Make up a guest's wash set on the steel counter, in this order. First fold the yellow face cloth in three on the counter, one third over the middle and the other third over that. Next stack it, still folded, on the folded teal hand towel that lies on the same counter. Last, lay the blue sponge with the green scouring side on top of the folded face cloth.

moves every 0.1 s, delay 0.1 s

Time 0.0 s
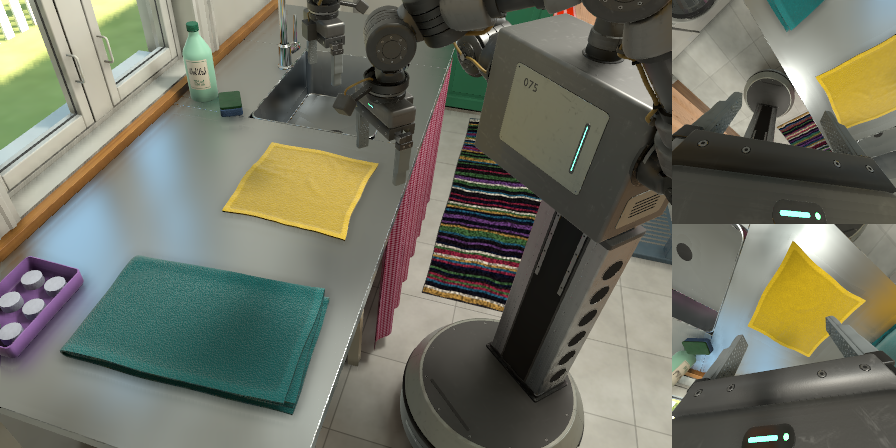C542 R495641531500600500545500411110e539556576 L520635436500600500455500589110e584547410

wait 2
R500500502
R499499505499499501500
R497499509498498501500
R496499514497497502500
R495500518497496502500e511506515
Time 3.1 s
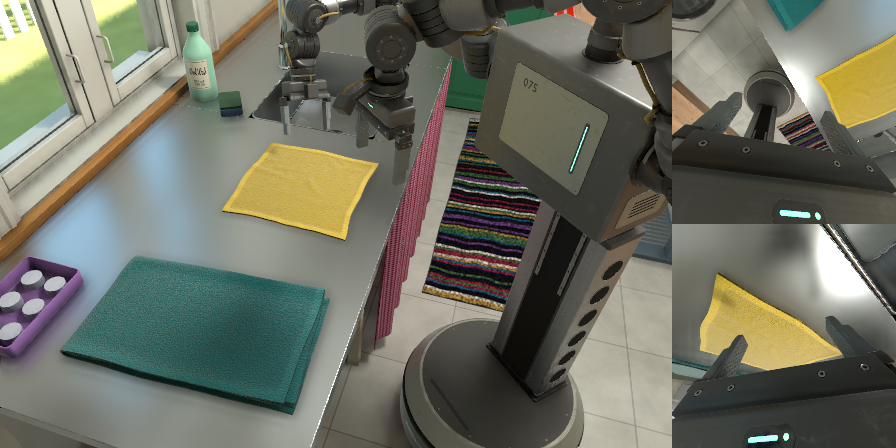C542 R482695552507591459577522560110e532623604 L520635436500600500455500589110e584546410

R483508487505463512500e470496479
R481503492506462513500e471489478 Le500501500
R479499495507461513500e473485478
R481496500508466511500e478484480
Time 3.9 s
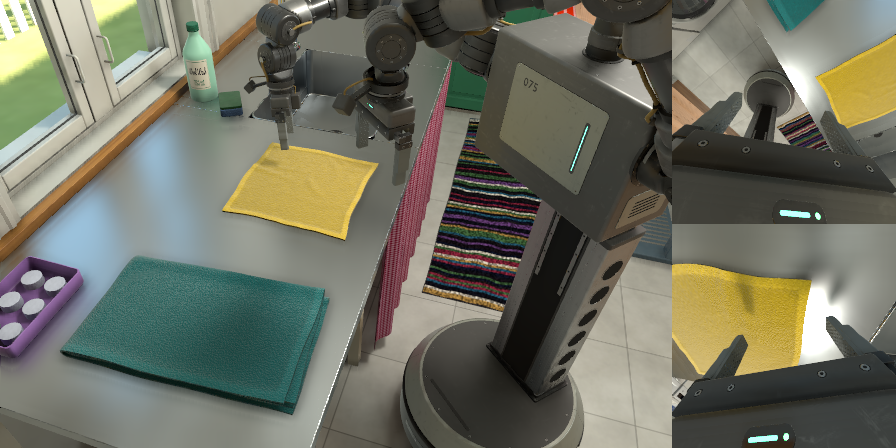C542 R470696548508598480500520598110e516615591 L520634436500600500455500589110e584546410

R484485511508480506500e492480488
R486486511508483505500e493482489
R488486511507485504500e495484491
R491488510506488503500e497486493
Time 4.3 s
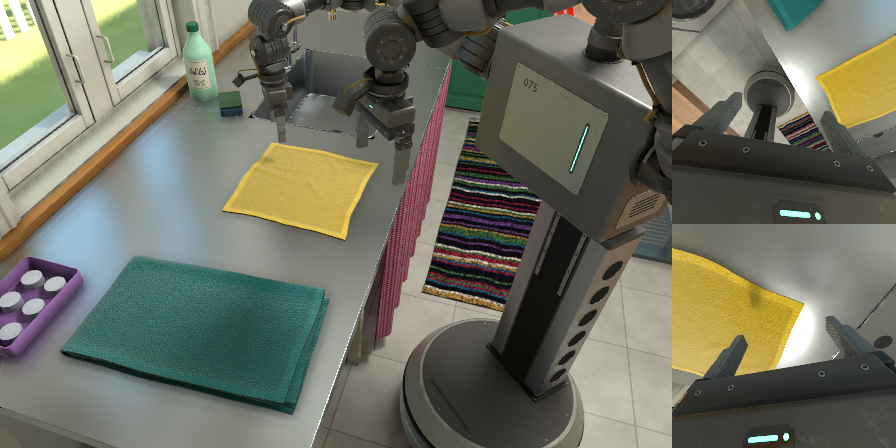C542 R464691552503600492471509595110e513608586 L520635436500600500455500589110e584547410

R493490508505490503500
R494492506504493502500
R496494504503496501500
hold
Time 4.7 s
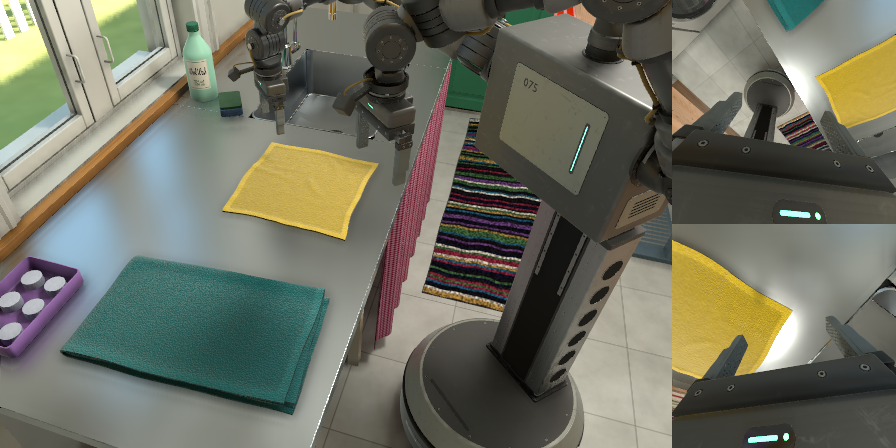C542 R460687556500600499457501590110e512604584 L520635436500600500455500589110e584547410

hold
hold
R501509499500500500480
R501517499500499500460
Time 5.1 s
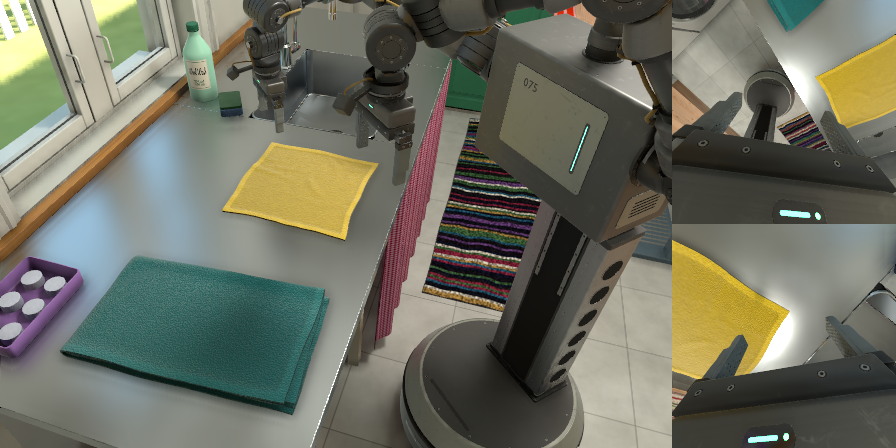C542 R460687556500600500457500590110e512604584 L520635436500600500455500589110e584547410

R501523498
R501523498500500500460
R501523498500500500462
R501523498500500500471
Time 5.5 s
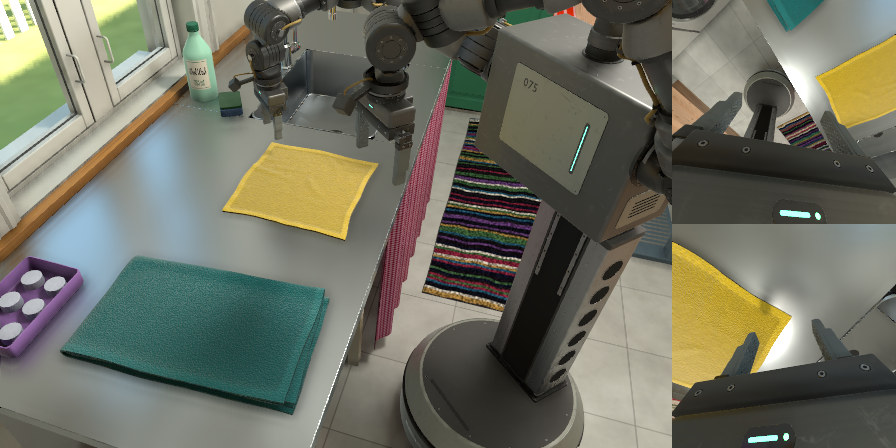C542 R460695555500600500456500590067e511606583 L520635436500600500455500589110e584547410

R501522499
R500520499e499515502
R500519500e499516502
R500518500e499511501
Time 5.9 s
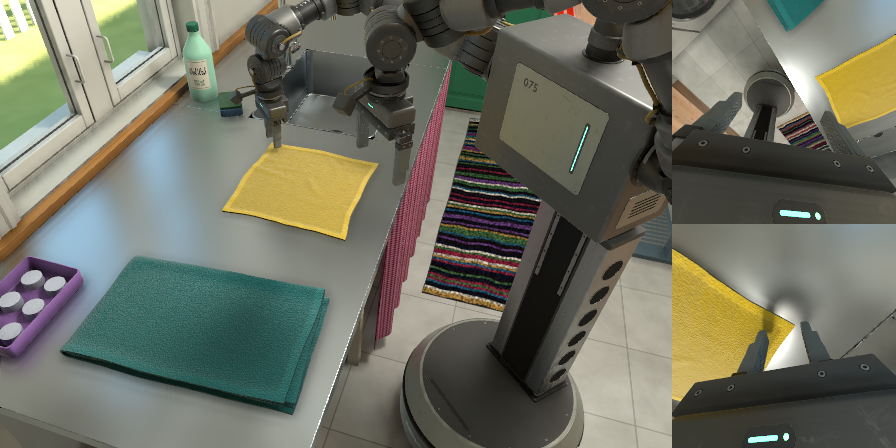C542 R460704555501600500456500590045e509612583 L520635436500600500455500589110e584547410

R500512500
hold
hold
R500505501500500500500
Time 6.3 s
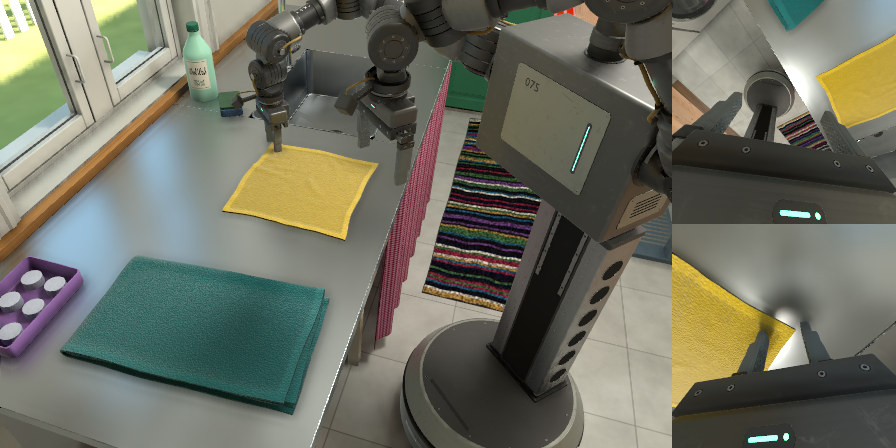C542 R461706555500600500456500590045e509613582 L521634435500600500455500589110e584547410

hold
hold
R500504500
R500503500501500500460
R500503500501500500460
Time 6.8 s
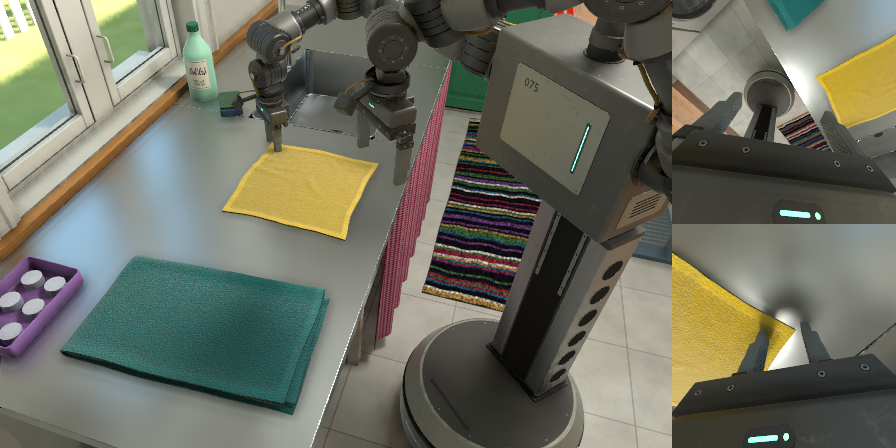C542 R461706555500600499456501590045e509613583 L521635436500600500455500589110e584547410

R500503501501500500460
R500503502501500500490
R500503502501500500491
R500503501501500500493
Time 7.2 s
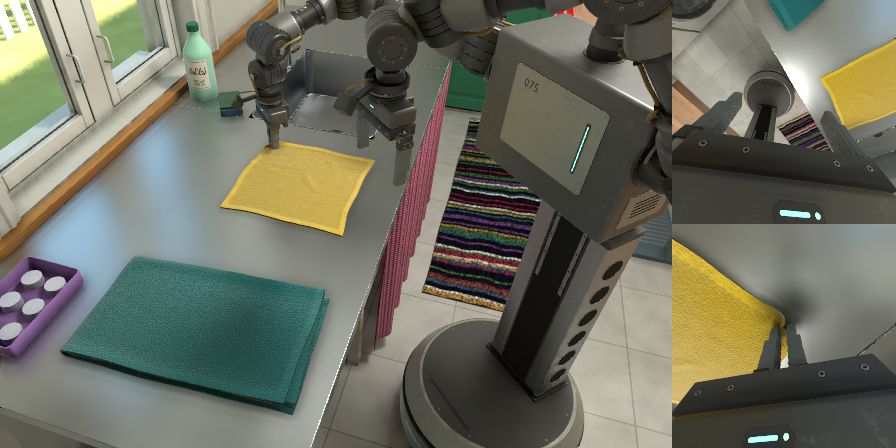C542 R461706555500600499456501590020e509613583 L520635435500600500455500589110e584547410

R500503500501500500490
R500503501501501500494
hold
R500503501500500500494
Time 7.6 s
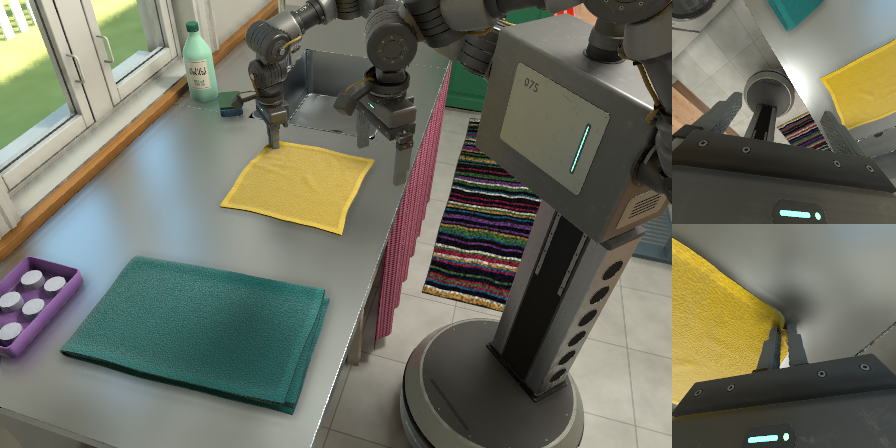C542 R461706555500600500456500590012e509613583 L520634436500600500455500589110e584547410

hold
hold
hold
R500503501500500500490
hold
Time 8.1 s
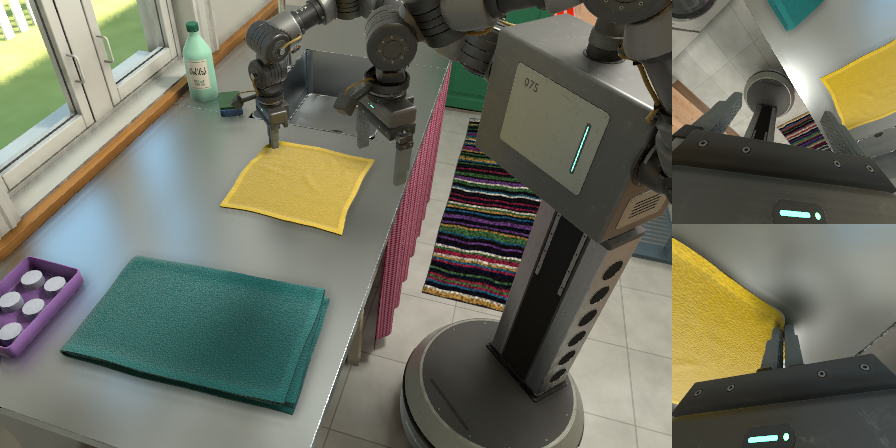C542 R461706555500600500456500590005e509613583 L520635436500600500455500589110e584547410

hold
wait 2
R500500500501501500500
R502487496501505500500
R504470490500509500500
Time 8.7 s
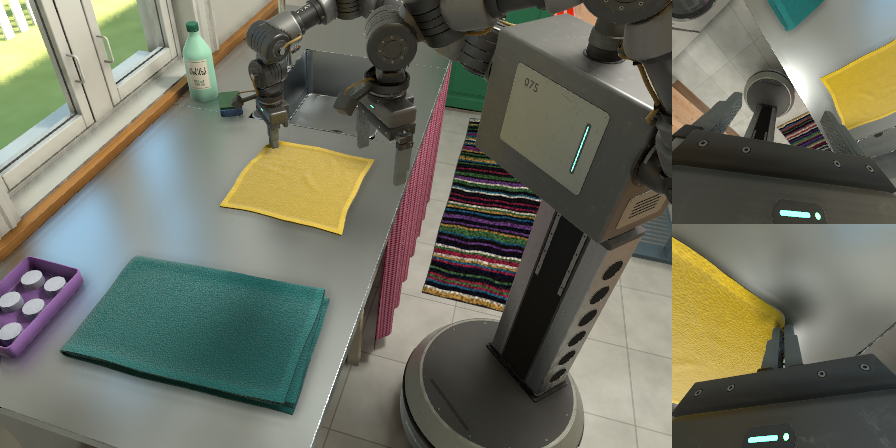C542 R461705555500600500457500590004e509613583 L520635436500600500455500589110e584547410

R503456482500513500500
R501451475500515500500
R495454466500516500500e489475479
R489459460500517499500e485470470
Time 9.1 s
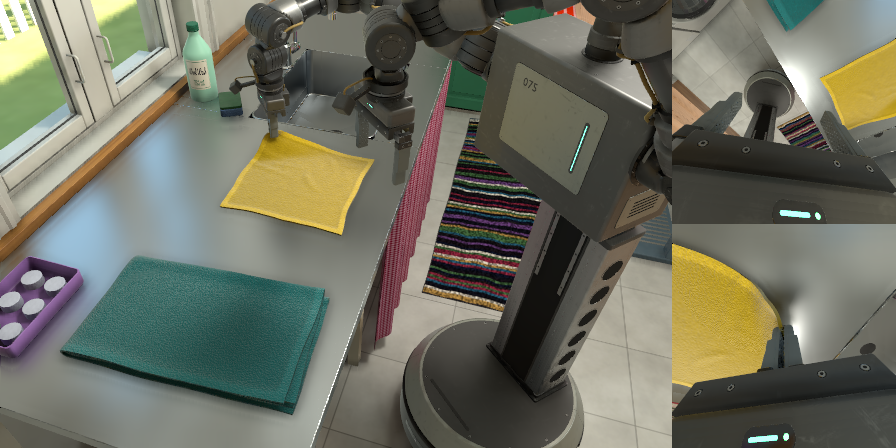C542 R461692549499600500470500595004e510608582 L520634436500600500455500589110e584547410

R481471457501518499500e480472460
R475482454500519500500e477480454
R471496453500519500500
R469505455500518500500
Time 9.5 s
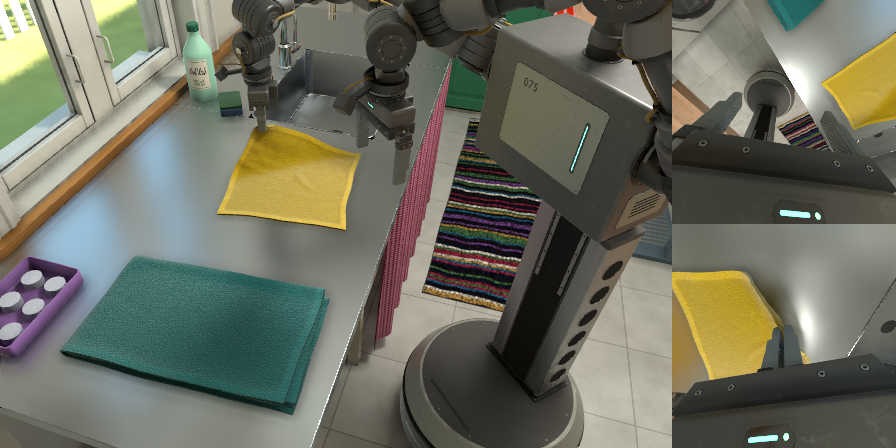C542 R455680533500600500493500600004e503598569 L520634436500600500455500589110e584546410

R471509461500515500500
R476508470500512501500
R486505482
hold
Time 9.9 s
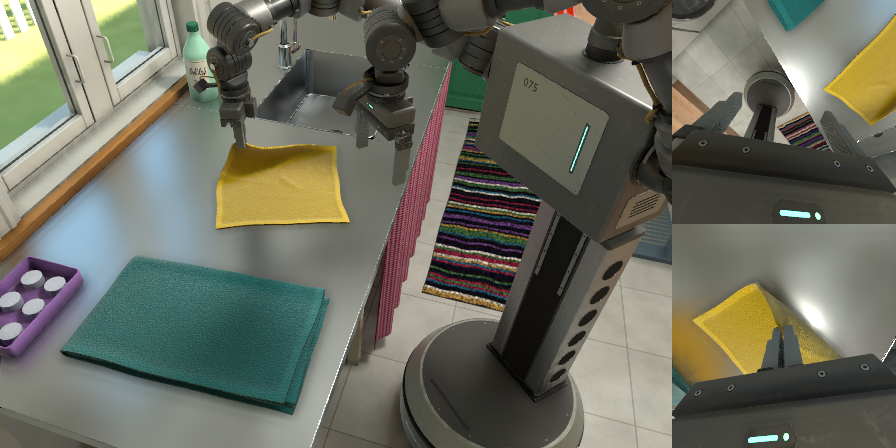C542 R444682517500600500515500599004e494600548 L520635435500600500455500589110e584546410

hold
hold
R500499500
R500499499500501500500
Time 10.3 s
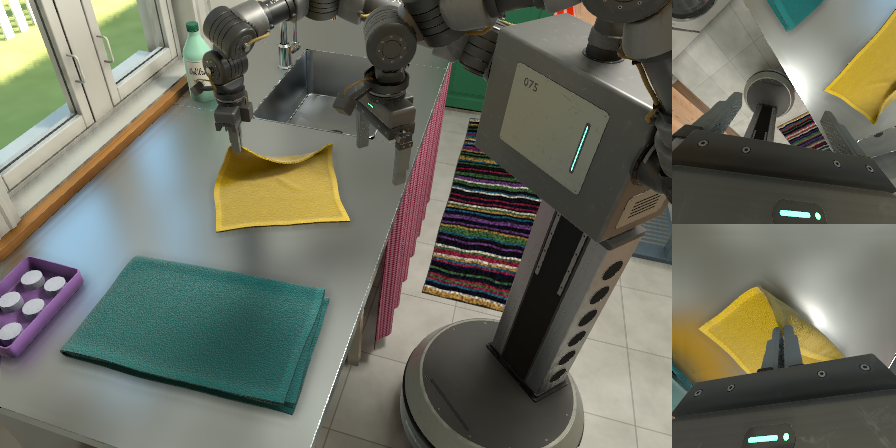C542 R443683517500600500515500599004e494600548 L520634436500600500455500589110e584546410

R500501497
R499507485500503500500
R498515472500505500500
R497522466500506500500
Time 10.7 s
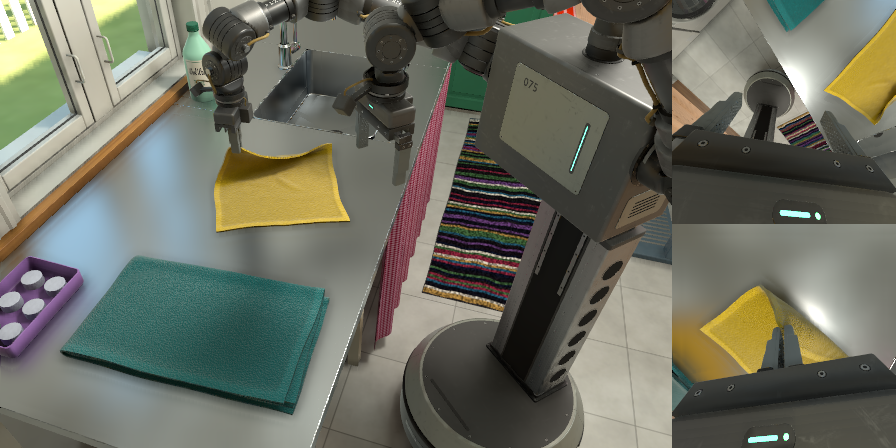C542 R443684514500600500518500598004e492601544 L520634436500600500455500589110e584546410

R497527471500505500500
R497529478500504500500
R498530484
R498529487499502500500
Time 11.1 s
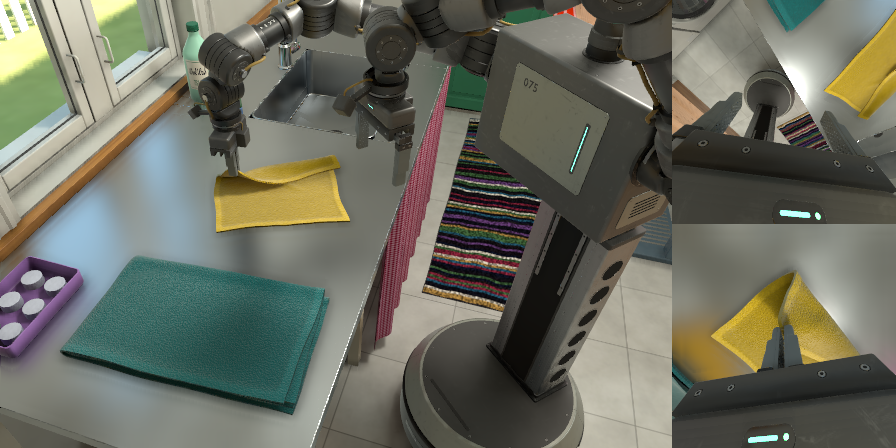C542 R442693504500600501523499597004e490606537 L520635435500600500455500589110e584546410

R499526489499502500526
R499517492
hold
hold
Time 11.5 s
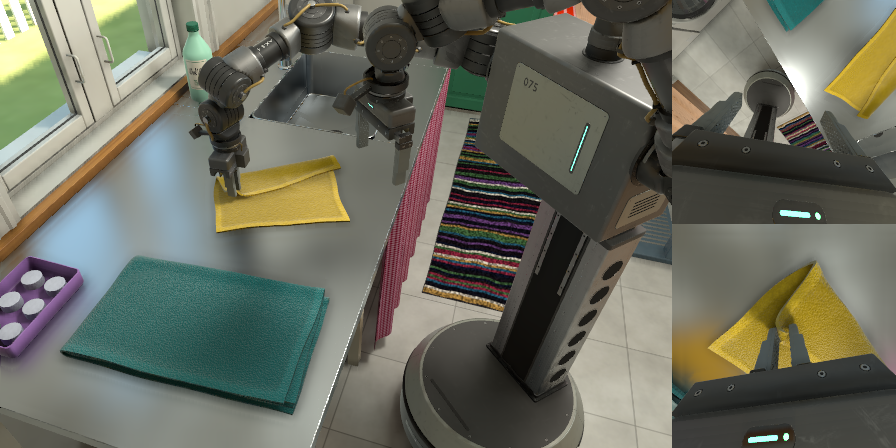C542 R441702500501600500525500597023e489613533 L520635436500600500455500589110e584546410

R499498499
R494493492
R489486485500499500500
R494471487500496500500
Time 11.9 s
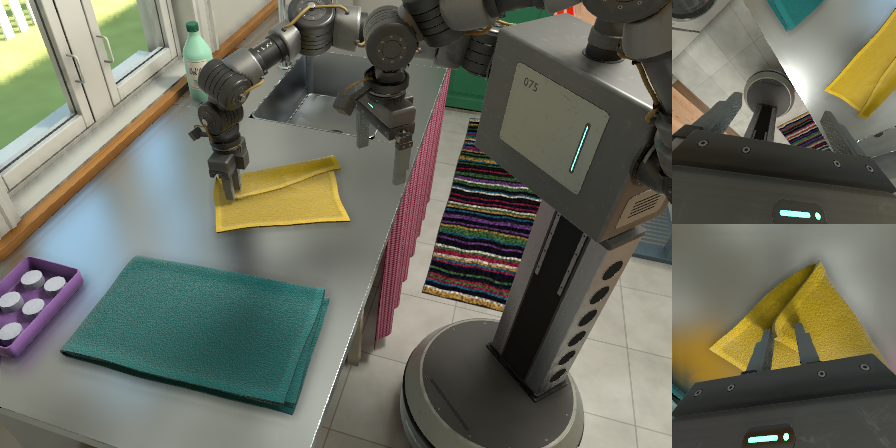C542 R441702499500600500526500597030e489613531 L520635436500600500455500589110e584546410

R506460497501492500500
R527462511500490501500e508467537
R544474522500489500500
R553487528500489500500
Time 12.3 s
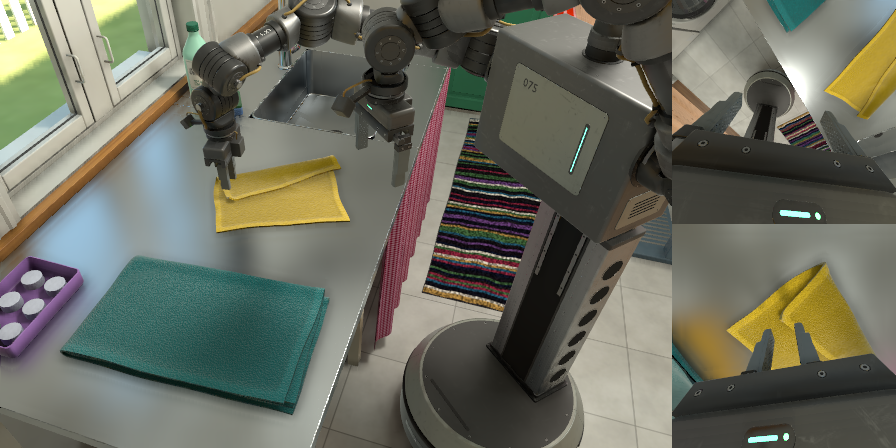C542 R442690496500600500517500598030e490605532 L520635435500600500455500589110e584547410

R555492528500489500505e517485557
R556497527500489500500e519488553
R556499526500490499518e519493547
R557501526500490499500
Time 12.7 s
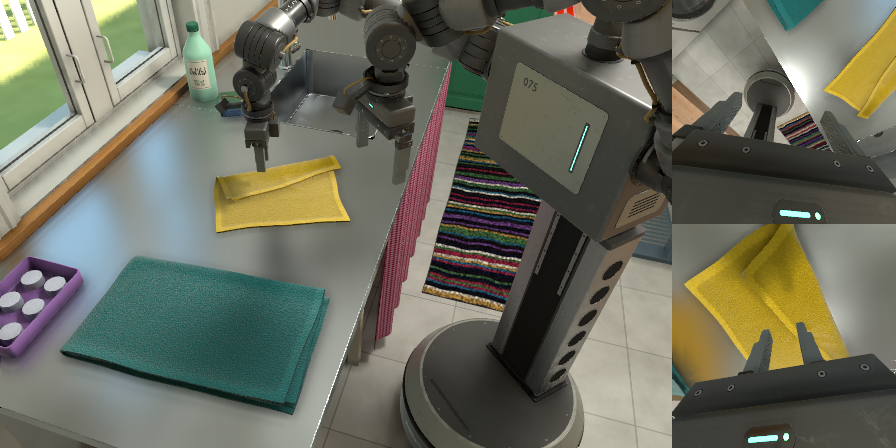C542 R464686508499600500501500600041e498598558 L520635436500600500455500589110e584547410

R557503528500491499514
R556505528500491499500
R554507527500491499508
R547506523500492499500
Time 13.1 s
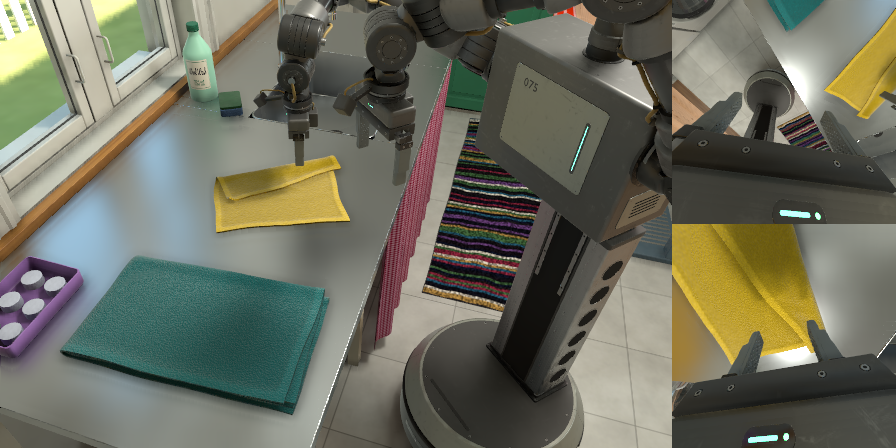C542 R483687517499600500491500600062e503600571 L520635436500600500455500589110e584547410

R539505518500494499500e516505525
R523503511500496499500e510502514
hold
R502500501
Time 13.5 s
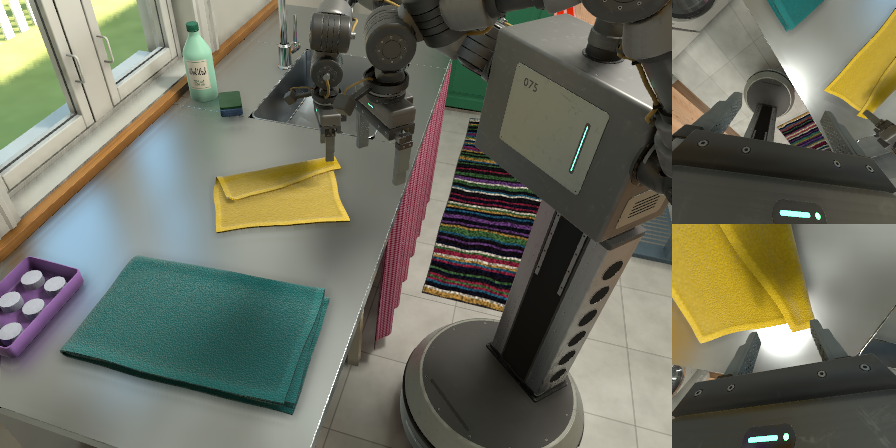C542 R498689524499600500482500598070e510603581 L520635436500600500455500589110e584547410

hold
hold
R504508502500502500481
R508516504500504500463
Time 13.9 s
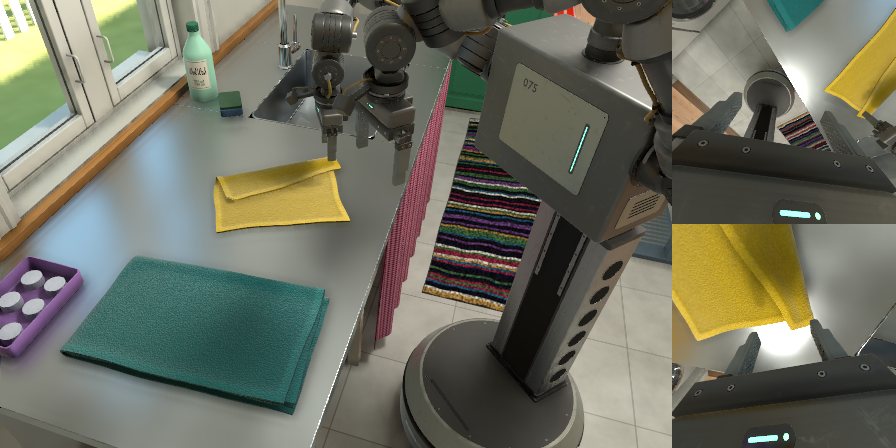C542 R498689524500600500482500598070e510603581 L520635436500600500455500589110e584547410

R510522506500505500500
R509522507500504500463
R507522506500503500500
R506521504500502500500
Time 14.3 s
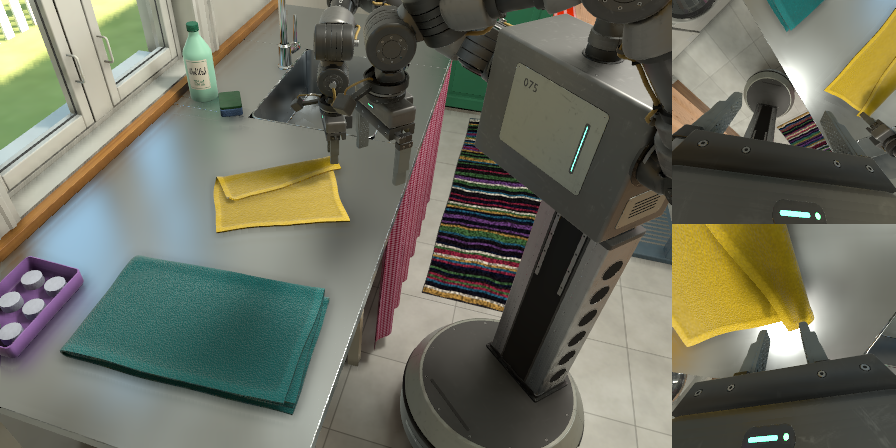C542 R501696526500600500487500599034e510607583 L520635436500600500455500589110e584547410

R503520501
R502518500
R500512499
R500505500
